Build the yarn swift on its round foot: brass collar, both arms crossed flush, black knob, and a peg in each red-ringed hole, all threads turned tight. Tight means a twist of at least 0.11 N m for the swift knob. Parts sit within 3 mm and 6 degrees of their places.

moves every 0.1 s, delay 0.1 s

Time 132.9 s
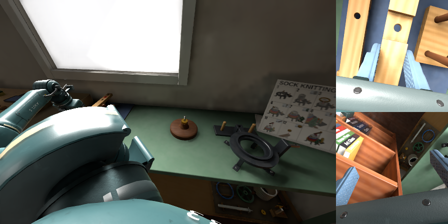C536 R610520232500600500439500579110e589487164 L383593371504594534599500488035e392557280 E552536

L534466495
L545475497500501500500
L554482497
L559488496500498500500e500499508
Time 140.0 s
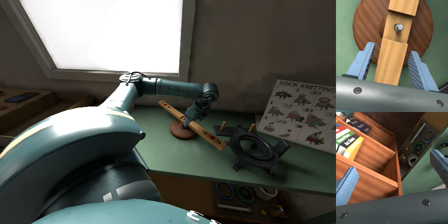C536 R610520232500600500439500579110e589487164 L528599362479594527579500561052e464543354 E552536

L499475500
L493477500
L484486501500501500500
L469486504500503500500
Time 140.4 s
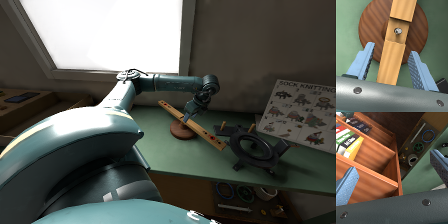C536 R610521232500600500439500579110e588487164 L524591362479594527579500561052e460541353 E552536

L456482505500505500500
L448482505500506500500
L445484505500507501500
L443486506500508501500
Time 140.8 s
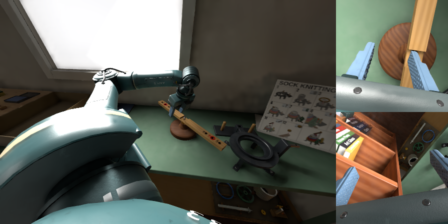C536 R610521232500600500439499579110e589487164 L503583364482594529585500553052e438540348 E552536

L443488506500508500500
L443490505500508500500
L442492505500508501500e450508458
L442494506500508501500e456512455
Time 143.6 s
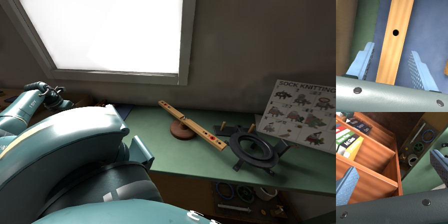C536 R610521232500600500439500579110e589487164 L365602378504594534599500487052e393557291 E552536

L502511497
L502517497
L501521498
L501519499
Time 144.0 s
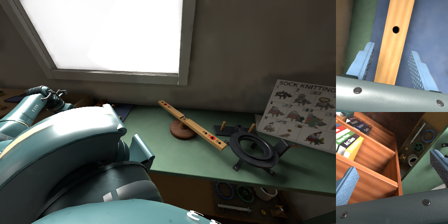C536 R610520232500600500439500579110e589487164 L365608377504594534599500487052e394560290 E552536

L500514500
L500507499
hold
L500500500
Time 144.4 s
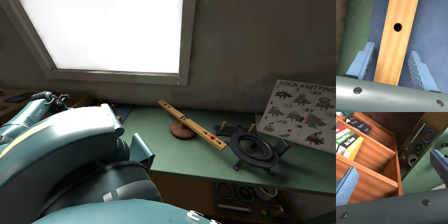C536 R610520232500600500439500579110e589487164 L365613377504594534599500487052e394563289 E552536

L500500501500500500460
L500500501500500500460
L500500500500500500460
L500500500500500500460
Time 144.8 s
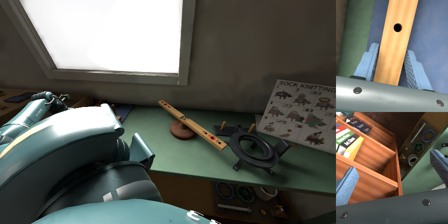C536 R610520232500600500439500579110e589487164 L365613377504594534599500487036e394563290 E552536

hold
hold
hold
hold
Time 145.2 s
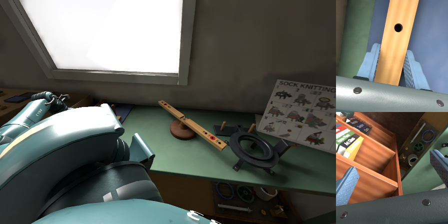C536 R610520232500600500439500579110e589487164 L365613377504594534599500487035e394563290 E552536

L500485500
L500472499
L500471497
L501475495e498494494
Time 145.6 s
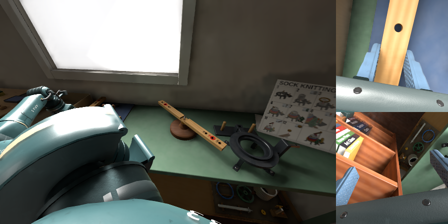C536 R610521232500600500439500579110e588487164 L365604376504594534599500487035e393558289 E552536

L503470492e497492492
L509461491e496487490
L521460493e496486489
L533466495e497491490
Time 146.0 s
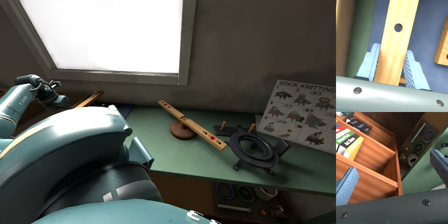C536 R610521232500600500439500579110e589487164 L370589373504594534599500487035e392554285 E552536

L545475497e498495492
L554482497e499498493
L559488496500502499500e500501496
L561492496500505499500e500501499
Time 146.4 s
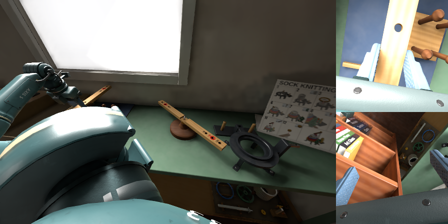C536 R610520232500600500439500579110e589487164 L392580371504594534599501487035e391553281 E552536

L563495497500509499500e501503506
L563497497500511499500
L563498497500513499500
L564500496500514500500e502499518
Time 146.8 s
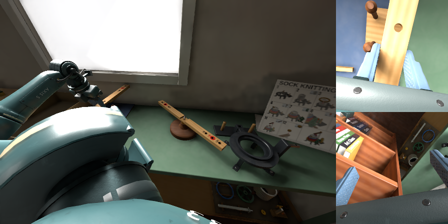C536 R610520232500600500439500579110e589487164 L419579370509594533596500472035e391553284 E552536

L564501497500514500500e503500523
L563502497500514499500e504500525
L563502496500514499500e506498529
L563502496500514499500e508495533
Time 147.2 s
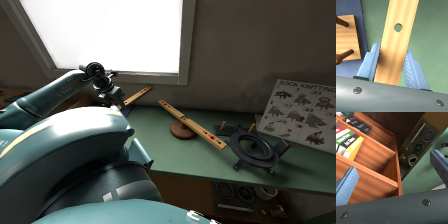C536 R610520232500600500439500579110e588487164 L443579368515594530589500455035e393552292 E552536

L563504496500514499500e513493539
L562505496500513499500e514492539
L562505496500514499500e519492542
L562505496500514500500
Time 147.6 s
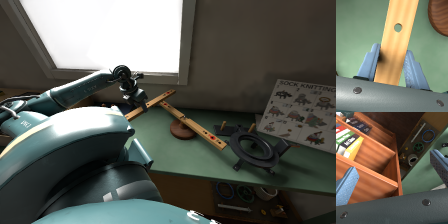C536 R610520232500600500439500579110e588487164 L471581367521594526578500437035e398549309 E552536

L562505496501513500500
L561507496501512499500
L559508496500509499500
L554507497500506499500
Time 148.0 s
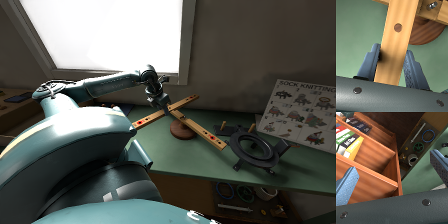C536 R610520232500600500439500579110e588487164 L498584365526594522565500424035e410544328 E552536

L540505498
L526503499500502499500
L512502500
hold
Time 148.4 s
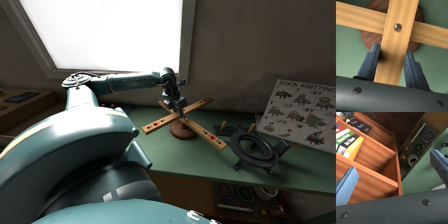C536 R610520232500600500439500579110e588487164 L514587363527594520561500420035e425541341 E552536

L499499501501499500500
hold
hold
L502505500
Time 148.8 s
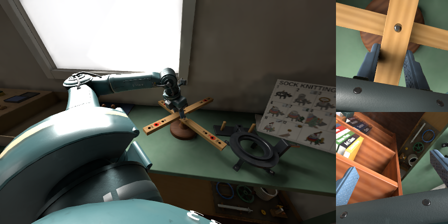C536 R610520232500600500439500579110e588487164 L514587364527594521561500421035e425541341 E552536

L504510500
L503512500
L501510500
L500509500
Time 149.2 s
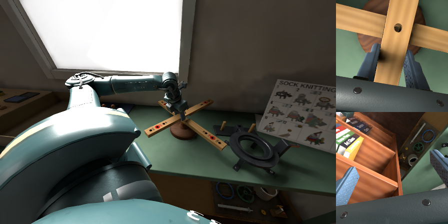C536 R610520232500600500439500579110e588487164 L515591364527594521561500421035e426541341 E552536

L500510500
L500510500
L500508500
hold
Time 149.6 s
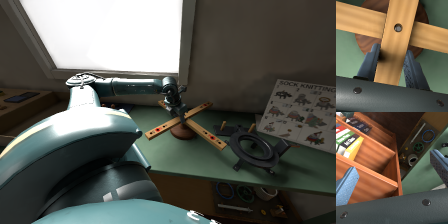C536 R610520232500600500439500579110e588487164 L515596364527594521561500421035e426541341 E552536

hold
hold
L500500500
L500501500
L500502500
